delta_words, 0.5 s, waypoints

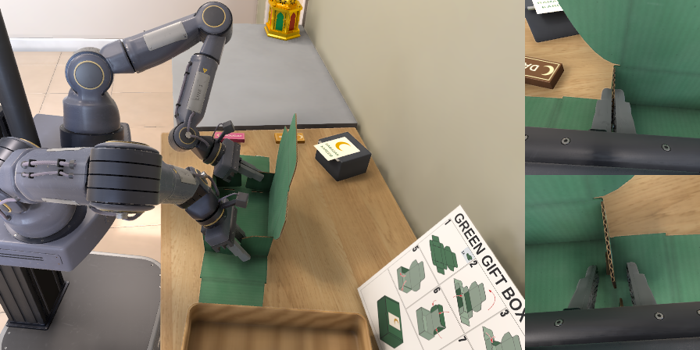R 28 815 676, 58 81 -2, -3 0 -100, 33. L 56 779 902, 88 47 -2, -2 0 -100, 2. Base. Camera 842, 6 65 76, 100 -9 0

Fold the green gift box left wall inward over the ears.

R left 1 down 3 near 1 tipright 1 close 33 L left 4 near 1 cw 1 tipright 4 close 2 B500500500
